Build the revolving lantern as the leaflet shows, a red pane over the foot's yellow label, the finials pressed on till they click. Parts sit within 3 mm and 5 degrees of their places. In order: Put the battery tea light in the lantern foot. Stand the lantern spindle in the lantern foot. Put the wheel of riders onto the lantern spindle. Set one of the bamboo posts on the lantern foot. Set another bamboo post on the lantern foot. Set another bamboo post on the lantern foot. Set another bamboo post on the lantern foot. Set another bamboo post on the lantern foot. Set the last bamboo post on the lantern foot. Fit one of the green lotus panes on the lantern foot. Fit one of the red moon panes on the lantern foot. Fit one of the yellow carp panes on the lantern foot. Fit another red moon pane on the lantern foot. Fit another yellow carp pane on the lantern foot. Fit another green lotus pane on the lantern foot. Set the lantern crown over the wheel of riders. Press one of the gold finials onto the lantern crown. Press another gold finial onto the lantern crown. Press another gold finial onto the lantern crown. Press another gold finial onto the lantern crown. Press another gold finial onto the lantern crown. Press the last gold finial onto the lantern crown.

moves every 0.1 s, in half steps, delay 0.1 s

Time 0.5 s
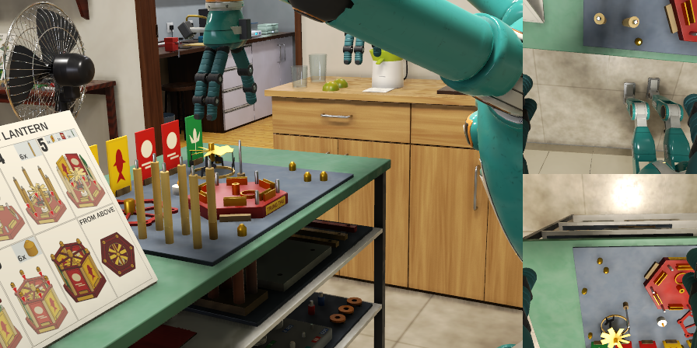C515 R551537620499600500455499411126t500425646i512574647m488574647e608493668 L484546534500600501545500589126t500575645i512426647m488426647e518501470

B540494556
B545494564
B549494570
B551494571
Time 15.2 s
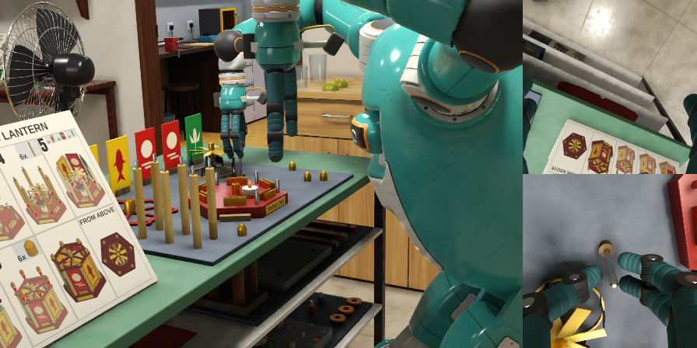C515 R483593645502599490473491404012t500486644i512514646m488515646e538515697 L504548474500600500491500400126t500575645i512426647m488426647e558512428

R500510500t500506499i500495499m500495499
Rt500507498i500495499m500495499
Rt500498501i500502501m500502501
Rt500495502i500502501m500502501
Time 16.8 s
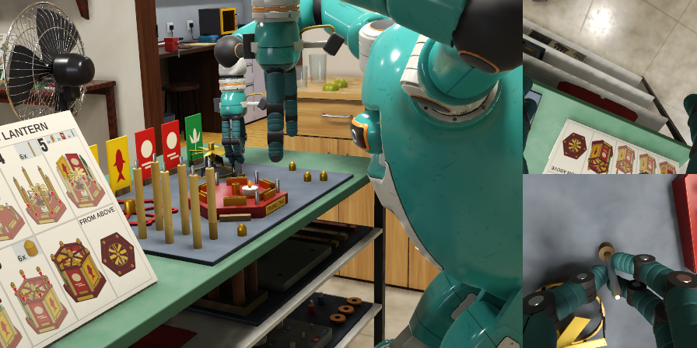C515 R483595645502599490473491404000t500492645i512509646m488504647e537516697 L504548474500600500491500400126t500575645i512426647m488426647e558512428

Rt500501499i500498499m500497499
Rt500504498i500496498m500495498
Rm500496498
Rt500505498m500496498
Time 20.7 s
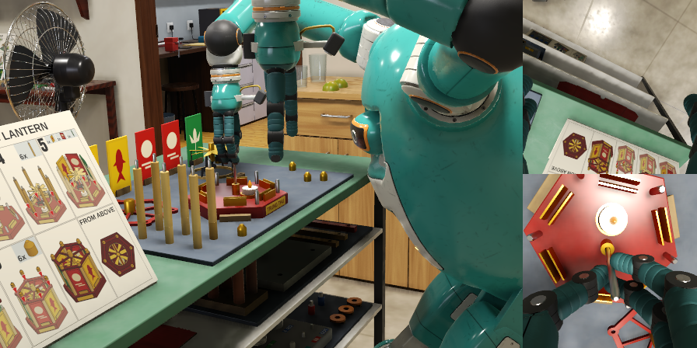C515 R482584600502599490473491404000t500493645i512508646m488502646e506512674 L504548474500600500491500400126t500575645i512426647m488426647e558513428

R501522498
R501522498
R501516498
hold
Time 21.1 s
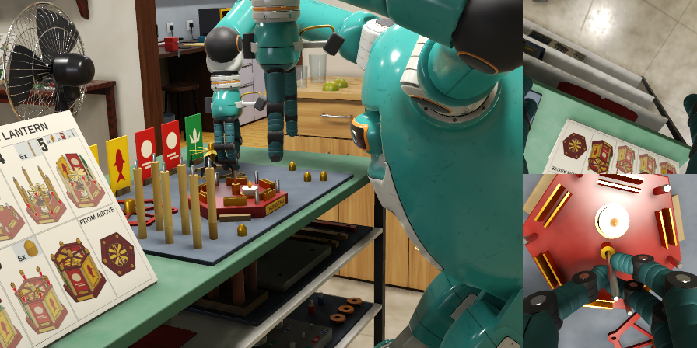C515 R482588600502599490473491404000t500493645i512508646m488502646e505513674 L504548474500600500491500400126t500575645i512426647m488426647e558513428

hold
R500500500
hold
Rt500503498i500497499m500498499
Rt500501500i500499500m500499500
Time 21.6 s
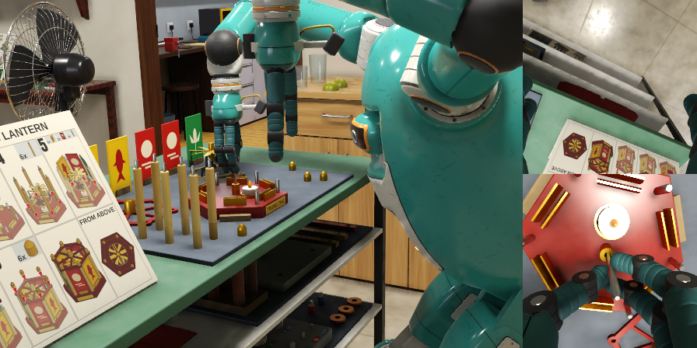C515 R482589599502599490473491404000t500493645i512508646m488502646e505514674 L504548474500600500491500400126t500575645i512426647m488426647e558513428

R500498500t500499500i500501500m500501500
Rt500498500i500502500m500502500
R500496500t500497500i500504500m500504500
R500494500t500496500i500504500m500505500
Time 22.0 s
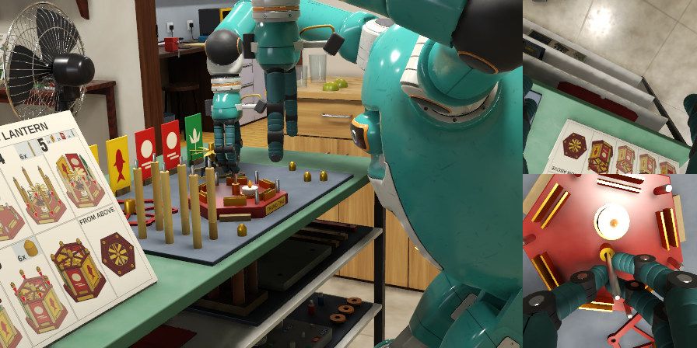C515 R482589600502599490473491404000t500491645i512510646m488503646e505514674 L504548474500600500491500400126t500575645i512426647m488426647e558513428

R500492500t500488500i500512500m500516500
R500480500t500483500i500517500m500521500
R500464500i500513500e508480500
R500446500i500507500e511470497
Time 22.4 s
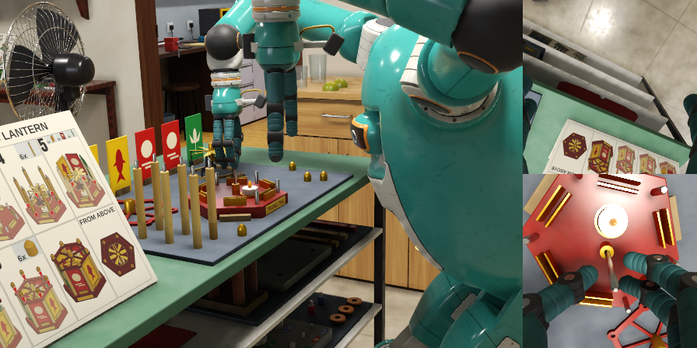C515 R482585599502599490473491404026t500478645i512523646m488519646e505513674 L504548474500600500491500400126t500575645i512426647m488426647e558513428

R499436504m500505500
R496444513502500501500
R494462529
R487474554
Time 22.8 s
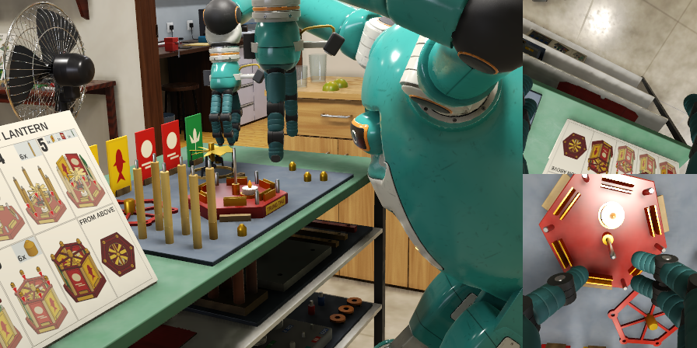C515 R482573602502600491473491404037t500472645i512526646m488526646e508507675 L504548474500600500491500400126t500575645i512426647m488426647e558513428

R482478578502500501500
R480486592
R478498598501500502500
R478516598503500503500e554510538
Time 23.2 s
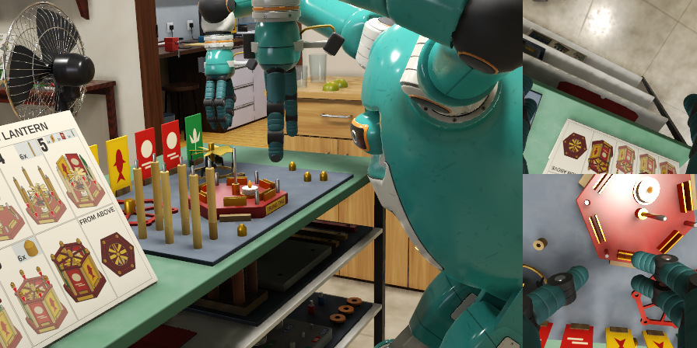C515 R477569619501600491473492404037t500472645i512526646m488526646e518508684 L504548474500600500491500400126t500575645i512426647m488426647e558513428

R479530596
R479530596
R482528599504502501500
R483528597
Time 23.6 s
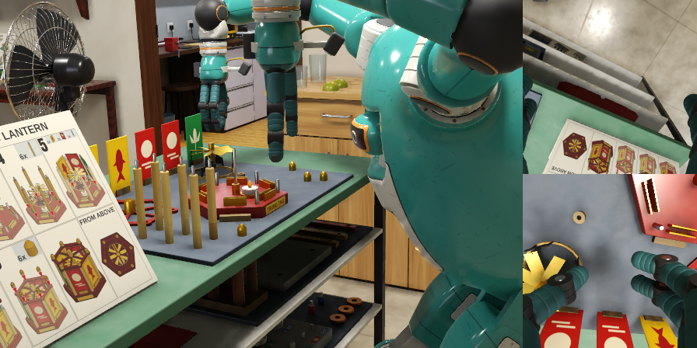C515 R473575641500600493473493404037t500472645i512526646m488526646e529512692 L504548474500600500491500400126t500575645i512426647m488426647e558513428

R481528595503500503500
R481530582
R481528567
R487522546502500501500
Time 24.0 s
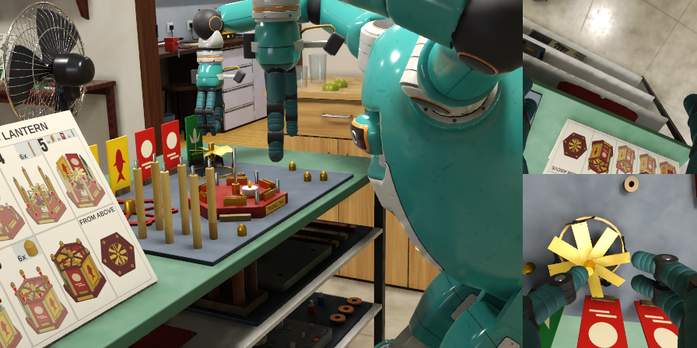C515 R469581660498600494473494404037t500472645i512526646m488526646e536514696 L504548474500600500491500400126t500575645i512426647m488426647e558513428

R492514527
R497508512
hold
hold
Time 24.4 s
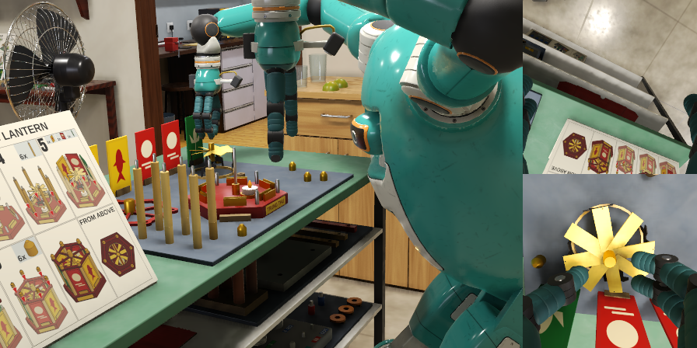C515 R467584666498600495473495404037t500472645i512526646m488526646e537515696 L504548474500600500491500400126t500575645i512426647m488426647e558513428

hold
R498504499t500504500i500495500m500496500
R498510501
R499520502t500504500
R500528500t500504500i500495500m500496500
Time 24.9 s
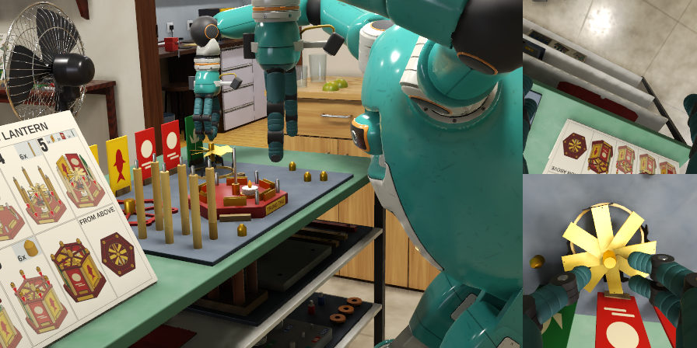C515 R467585666498600495473495404031t500476645i512523646m488523646e536516696 L504548474500600500491500400126t500575645i512426647m488426647e558513428

R501528498t500504500i500495500m500496500
R501520498t500504500
R500512500t500504500i500495500m500496500
Rt500504500i500495500m500496500
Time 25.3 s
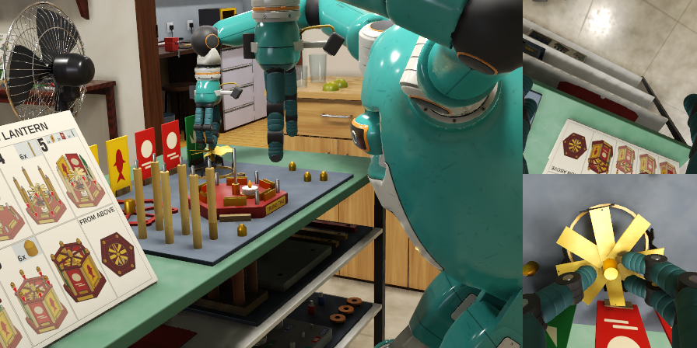C515 R467590666498600495473495404022t500480645i512518646m488520646e536517696 L504548474500600500491500400126t500575645i512426647m488426647e558513428

Rt500504500i500495500
Rt500504500i500495500m500496500
Rt500504500i500495500m500496500
Rt500504500i500495500
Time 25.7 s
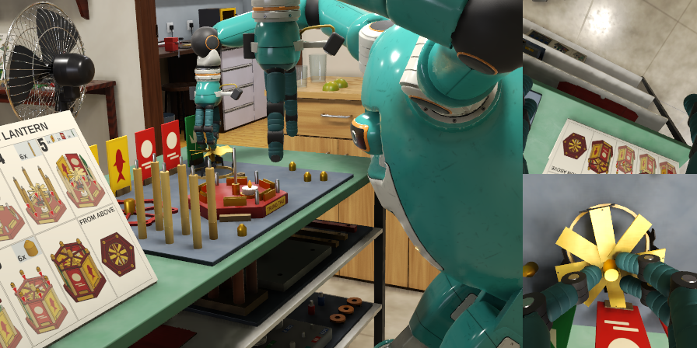C515 R467591666498600495473495404013t500485645i512512647m488515646e535517696 L504548474500600500491500400126t500575645i512426647m488426647e558513428

Rt500502500i500495500m500496500
Rt500499500i500500499m500496501
hold
Ri500501499m500495500
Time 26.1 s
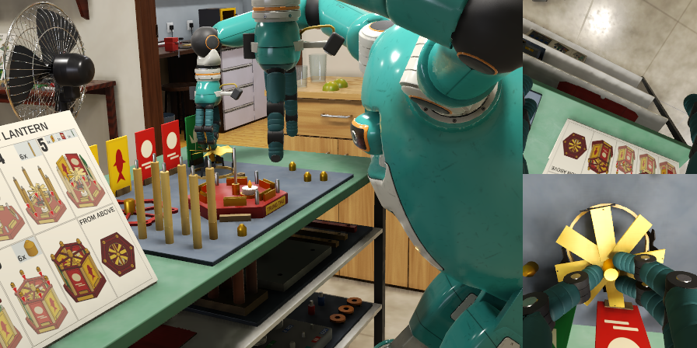C515 R467591666498600495473495404009t500485646i512511647m488511647e535517696 L504548474500600500491500400126t500575645i512426647m488426647e558513428

Rm500494500
Rm500497500
R500498500t500505498i500497499m500498498
R500492500t500509497i500494498m500495497
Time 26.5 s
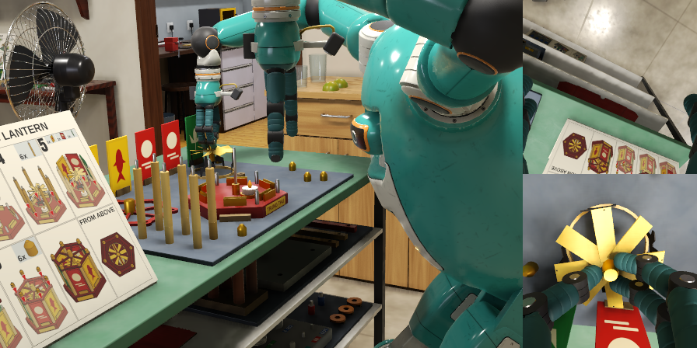C515 R467591666498600495473495404008t500485645i512511646m488507647e535517696 L504548474500600500491500400126t500575645i512426647m488426647e558513428

R501482498
R501470488i500494498e501484496
R503458476e497484495
R504444455i500493498
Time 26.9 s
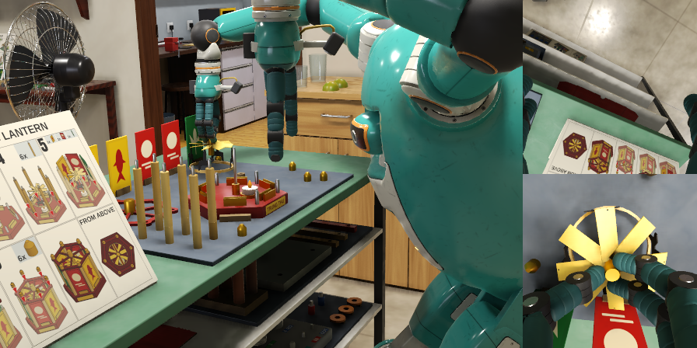C515 R467586664498600495473495404003t500488645i512511646m488505645e536515696 L504548474500600500491500400126t500575645i512426647m488426647e558513428

R507438440
R508432429
R511434424t500507497i500493497
R514438421
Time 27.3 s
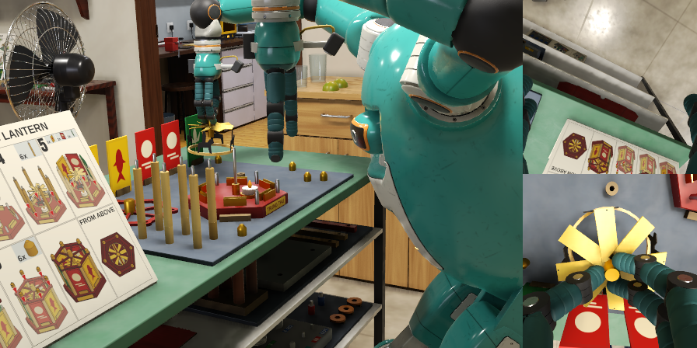C515 R469572650498600495473495404003t500488645i512510646m488504645e533512694 L504548474500600500491500400126t500575645i512426647m488426647e558512428

R517442419i500492497
R519446418m500497499e468474474
R522452417500498500500t500508497
R527460412
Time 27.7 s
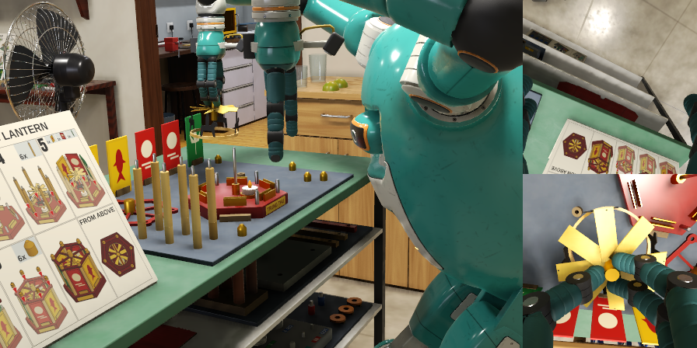C515 R473559632498600495473495404002t500488645i512510646m488504645e526508689 L504548474500600500491500400126t500575645i512426647m488426647e558512428

R530470411
R529484415
R526502418i500491496e462480460
R521528427t500508497m500496499e465486463
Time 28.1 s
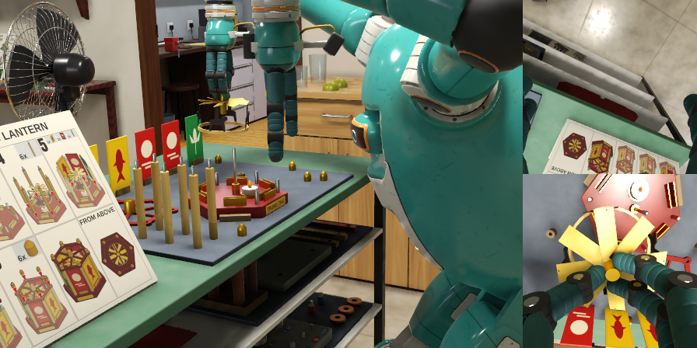C515 R479554613498600495474495404002t500489645i512510646m488504645e518503681 L504548474500600500491500400126t500575645i512426647m488426647e558512428

R518548437i500490496
R513556456
R508552471
R506540485
